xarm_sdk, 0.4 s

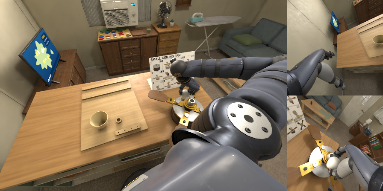R 278 -514 269, 1 2 -100, -49 -87 -2, 40, tips 15 18 124, 23 72 125, 6 73 125, -10 43 56, -22 42 51. L 379 331 484, 0 0 -100, -100 0 0, 96, tips 15 12 123, 21 -106 124, 4 -106 125, -13 -107 122, -28 -104 102. Base. Head -40 50. Camera 109 -49 761, 49 -41 -77, -64 -77 0
right.set_servo_cartesian([278.1, -513.6, 269.5, -179.0, 0.2, -29.4])
right.set_gripper_position(350)
right.move_thumb(15.0, 18.2, 124.4)
right.move_index(23.4, 72.3, 125.4)
right.move_middle(6.4, 73.2, 125.2)
right.move_ring(-9.8, 42.6, 56.3)
right.move_little(-21.9, 41.6, 50.9)
left.set_servo_cartesian([379.2, 331.2, 483.6, 179.9, 0.0, -90.0])
left.set_gripper_position(850)
left.move_thumb(15.0, 12.0, 123.1)
left.move_index(21.1, -105.7, 124.2)
left.move_middle(4.0, -106.2, 125.3)
left.move_ring(-12.5, -106.9, 121.5)
left.move_little(-28.1, -104.4, 102.2)
base.move(0.0, 0.0, 0.0)
head.move(-39.8, 50.4)

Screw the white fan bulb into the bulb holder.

right.set_servo_cartesian([240.0, -562.0, 269.7, -179.9, -0.2, -12.0])
right.set_gripper_position(221)
right.move_thumb(17.0, 32.2, 122.4)
right.move_index(22.7, 66.5, 124.4)
right.move_middle(5.4, 67.2, 124.2)
right.move_ring(-9.9, 42.4, 56.3)
right.move_little(-21.4, 41.2, 51.3)
left.set_servo_cartesian([378.8, 331.4, 483.8, 180.0, 0.0, -90.0])
